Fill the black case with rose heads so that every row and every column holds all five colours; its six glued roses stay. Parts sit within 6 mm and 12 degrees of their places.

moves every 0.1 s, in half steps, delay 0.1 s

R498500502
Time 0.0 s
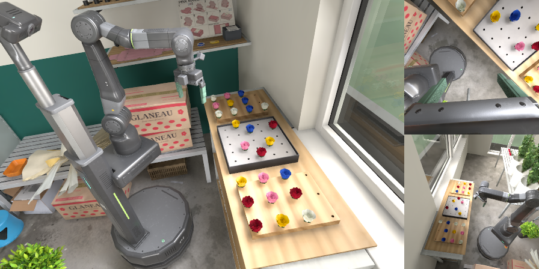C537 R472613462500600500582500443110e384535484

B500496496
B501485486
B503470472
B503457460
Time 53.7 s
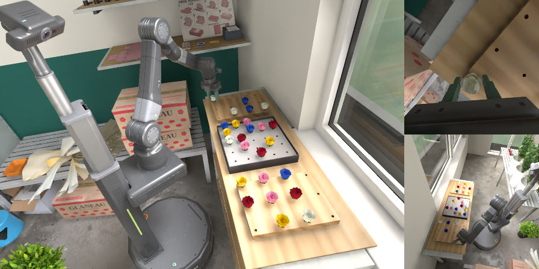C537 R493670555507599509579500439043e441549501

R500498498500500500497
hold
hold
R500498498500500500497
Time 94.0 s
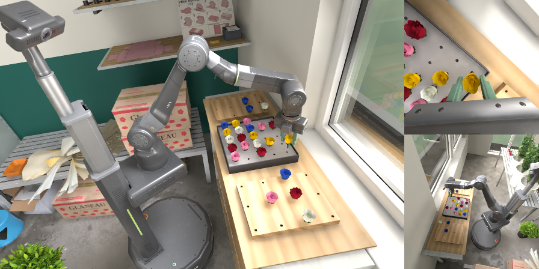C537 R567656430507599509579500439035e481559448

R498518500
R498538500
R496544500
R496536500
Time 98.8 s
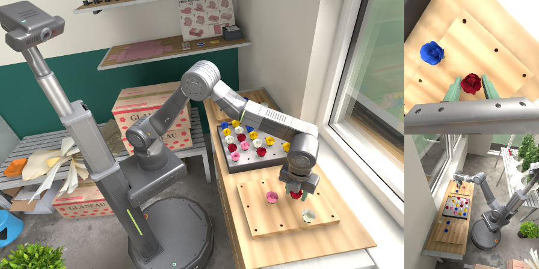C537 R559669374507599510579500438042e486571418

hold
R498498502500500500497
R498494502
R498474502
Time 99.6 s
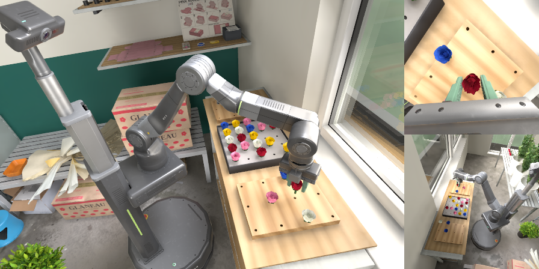C537 R558657377508599509579499439037e483567421

R490444585500500500497
R487466602500500500496
R486482606500500500508
R486492608502500502508
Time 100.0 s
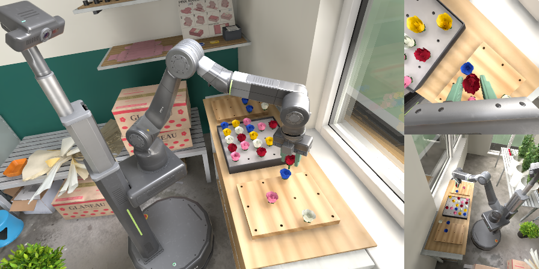C537 R556646396508599509579499438035e476557431

R484496610
R484500610500500500500
R486498610
R486498608
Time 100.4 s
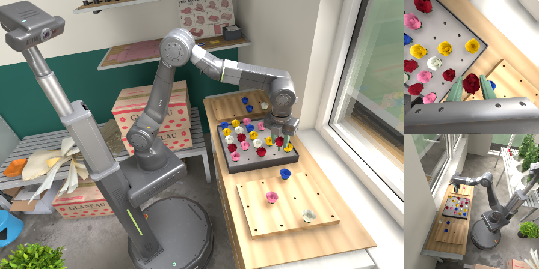C537 R554646420508599509579499438035e470551443

R486500608
R486498610
R484498610
R484498608
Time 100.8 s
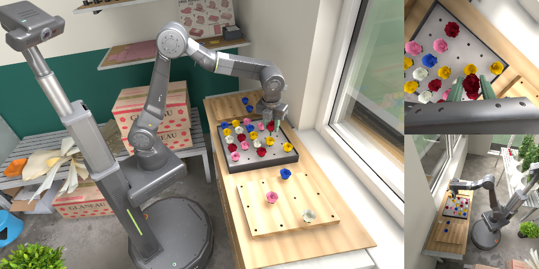C537 R551646444507599509579499438035e465548453

R486500608
R486500608
R486504608
R485518600
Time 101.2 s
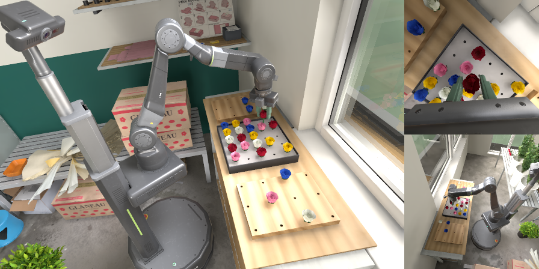C537 R548646468507599509579499438035e461546462

R486534586
R491542555
R494542527
R497524508
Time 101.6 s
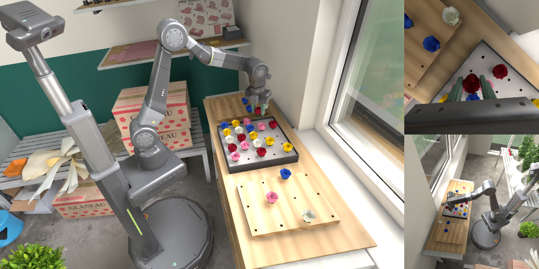C537 R546654484507599509579500438035e462548469

R498506500
hold
hold
hold
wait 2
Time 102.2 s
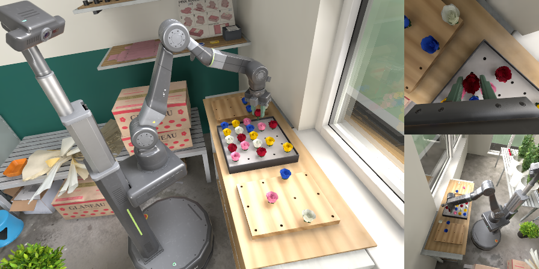C537 R546656484507599509579500438035e464549470

R498498498
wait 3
R496518500
R496538500
R498542500
R498534498
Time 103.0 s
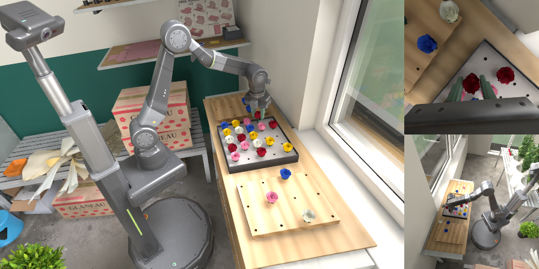C537 R546661484507599509579500438035e466550471

R498526498
R498516500500500500517
R496508500
hold
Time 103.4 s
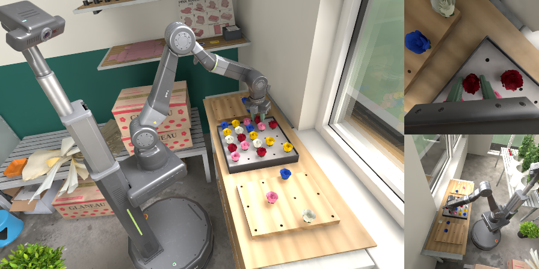C537 R546667484507599509579500438035e469552472

hold
R498500500
hold
hold
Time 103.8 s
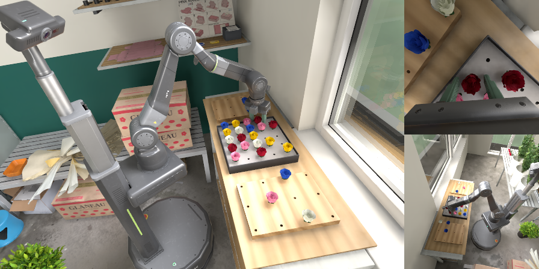C537 R546667484507599509579500438052e469552472

hold
R498492500
R498464500
R496436504
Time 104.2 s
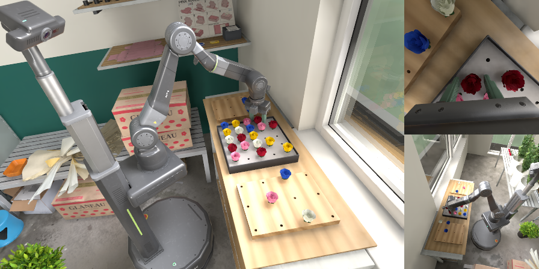C537 R546667484507599509579500438052e469552472

R492428527
R489436553
R485460580
R481486596
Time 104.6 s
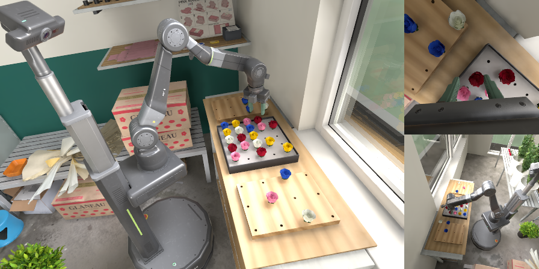C537 R545653490507599509579500439052e462548472

R479504600
R482514592
R486524564
R491530533
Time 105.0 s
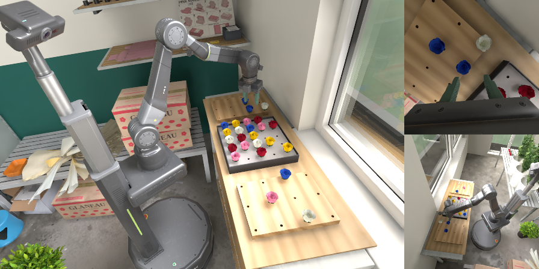C537 R542653511507599509579500438052e461550481

R495520513
hold
hold
hold
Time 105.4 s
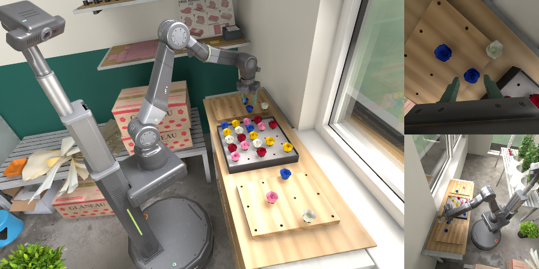C537 R541657516507599509579500438052e462551484

R500524498500500498497
R500546498500500498496
R498550498
R498538498
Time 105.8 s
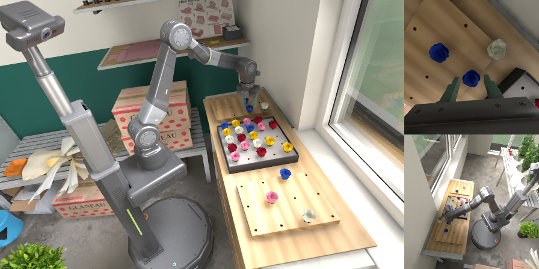C537 R541664516508599509579499438052e464553485

R498526498
R498516498500500500497
R498508500
R498500500500500500497
